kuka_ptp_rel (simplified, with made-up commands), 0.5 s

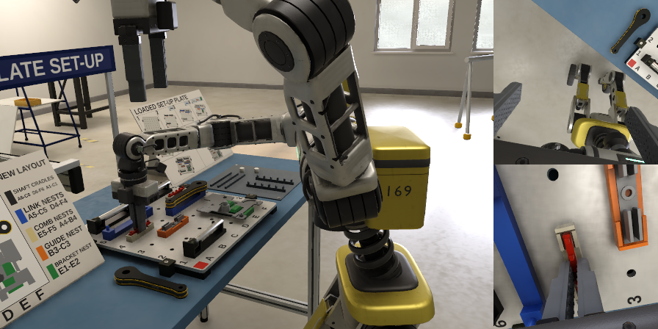R joints 78 30 -77 84 -101 96 -15, 505 -143 912, 0 0 -100, -92 40 0, 6. L joints -14 147 52 80 -34 114 -143, 334 226 1313, 0 0 -100, 0 -100 0, 110. Torso joints 389. Base. Camera 150 864 1403, 7 -95 -31, -100 -6 -4

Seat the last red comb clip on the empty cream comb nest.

R: PTP_REL {A1 -0.15, A2 0.30, A3 0.04, A4 0.38, A5 -0.06, A6 -0.26, A7 0.04}
R: GRIP(20.8)
